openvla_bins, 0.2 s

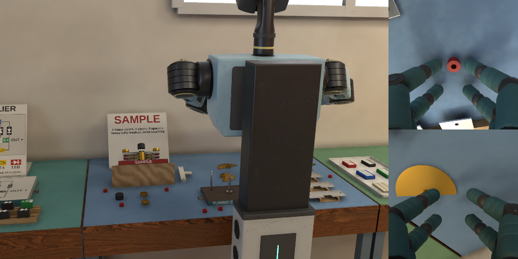R 463 96 2013, 2 94 34, -88 -15 46, 30, tips 19 -23 131, 19 23 131, -19 23 131, -19 -23 131. L 314 214 1702, 6 96 26, 7 -26 96, 25, tips 19 20 131, 19 -21 131, -19 -21 131, -19 20 131. Base. Camera 666, 2 -96 -26

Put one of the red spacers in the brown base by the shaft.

128 128 128 128 128 128 70 128 128 128 128 128 128 128 128 128 128 128 128 128 128 128 128 128 128 56 128 128 128 128 128 128 128 128 128 128 128 128 128 128 128
